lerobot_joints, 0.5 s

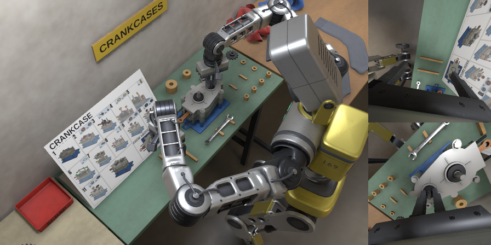R joints 97 33 -92 102 96 -91 -76, 431 -109 138, 0 0 -100, 59 81 0, 16. L joints 122 56 -112 110 108 -89 130, 407 247 192, 0 0 -100, 98 -19 0, 110. Torso joints 377. Base. Camera 40 769 1282, 28 -48 -83, -87 -50 0
{"right_j1.pos": 96.9, "right_j2.pos": 33.4, "right_j3.pos": -92.0, "right_j4.pos": 102.1, "right_j5.pos": 96.0, "right_j6.pos": -90.7, "right_j7.pos": -75.6, "right_grip.pos": 15, "left_j1.pos": 121.8, "left_j2.pos": 55.8, "left_j3.pos": -112.1, "left_j4.pos": 110.1, "left_j5.pos": 107.9, "left_j6.pos": -88.5, "left_j7.pos": 129.6, "left_grip.pos": 100, "t1.pos": 377.3, "forward.pos": 0.0, "left.pos": 0.0, "turn_left.pos": 0.0}

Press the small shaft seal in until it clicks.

{"right_j1.pos": 96.7, "right_j2.pos": 33.5, "right_j3.pos": -92.0, "right_j4.pos": 102.3, "right_j5.pos": 95.7, "right_j6.pos": -90.5, "right_j7.pos": -75.4, "right_grip.pos": 34, "left_j1.pos": 121.8, "left_j2.pos": 55.7, "left_j3.pos": -112.1, "left_j4.pos": 110.1, "left_j5.pos": 107.9, "left_j6.pos": -88.5, "left_j7.pos": 129.6, "left_grip.pos": 100, "t1.pos": 377.8, "forward.pos": 0.1, "left.pos": 0.0, "turn_left.pos": 0.0}
